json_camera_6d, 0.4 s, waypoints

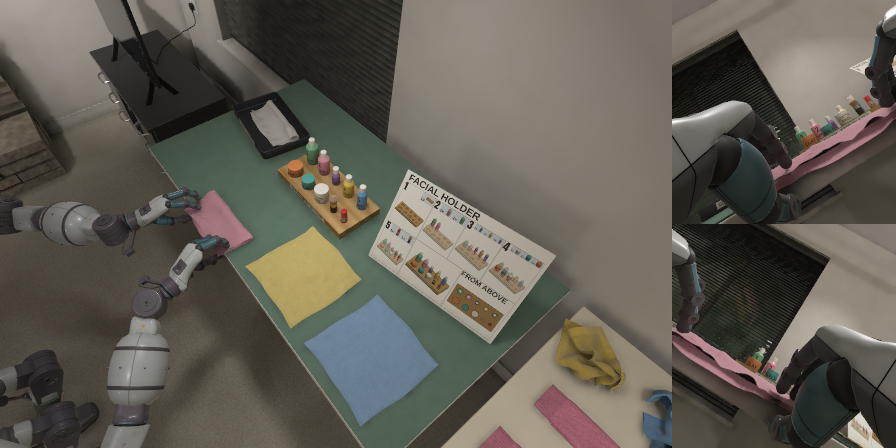R -367 82 1260, 58 -17 80, 36 -83 -43, 29, tips 22 33 152, 30 82 154, 6 84 154. L -486 -43 1356, 74 3 67, -49 71 51, 45, tips 21 -30 153, 30 -85 155, 6 -106 155. Base. Camera 1054, -1 -60 -80
{"right": {"position": [-0.367, 0.082, 1.260], "rotation": [-0.736, -0.532, 0.419, 0.356, -0.830, -0.428], "gripper": 0.029, "thumb": [0.022, 0.033, 0.152], "index": [0.030, 0.082, 0.154], "middle": [0.006, 0.084, 0.154]}, "left": {"position": [-0.486, -0.043, 1.356], "rotation": [0.462, 0.706, -0.537, -0.490, 0.708, 0.509], "gripper": 0.045, "thumb": [0.021, -0.030, 0.153], "index": [0.030, -0.085, 0.155], "middle": [0.006, -0.106, 0.155]}, "base": [0.000, 0.000, 0.000]}

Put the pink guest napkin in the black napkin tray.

{"right": {"position": [-0.366, 0.080, 1.260], "rotation": [-0.736, -0.532, 0.420, 0.349, -0.828, -0.438], "gripper": 0.034, "thumb": [0.022, 0.031, 0.153], "index": [0.030, 0.085, 0.155], "middle": [0.006, 0.085, 0.154]}, "left": {"position": [-0.483, -0.045, 1.356], "rotation": [0.462, 0.706, -0.537, -0.465, 0.708, 0.531], "gripper": 0.040, "thumb": [0.021, -0.031, 0.153], "index": [0.030, -0.086, 0.155], "middle": [0.006, -0.096, 0.154]}, "base": [0.000, 0.000, 0.000]}
